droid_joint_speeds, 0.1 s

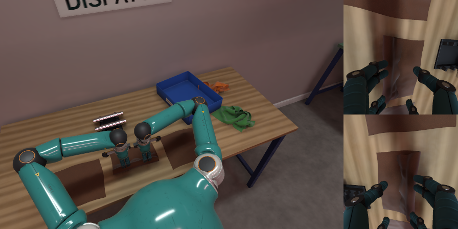R joints 105 58 -65 132 86 -97 -74, 396 -103 72, 22 -4 -98, -96 15 -22, 54, tips 0 -37 145, 12 34 146, -12 35 147. L joints 126 45 -85 119 -90 79 93, 419 -2 77, 24 -4 -97, 96 -15 24, 53, tips 0 35 145, 12 -35 146, -12 -34 147. Torso joints 410. Base. Camera -181 104 977, 58 -37 -72, -53 -85 1

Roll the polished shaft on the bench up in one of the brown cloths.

[-0.04, -0.04, -0.01, -0.05, 0.09, 0.02, -0.02, 0.56, 0.000, 0.000, 0.000, 0.000, 0.000, 0.000, 0.000, 0.000, 0.000, -0.04, -0.04, 0.00, -0.05, 0.13, 0.02, -0.06, 0.56, 0.000, 0.000, 0.000, 0.000, 0.000, 0.000, 0.000, 0.000, 0.000, 0.000, 0.000, 0.000, 0.00]
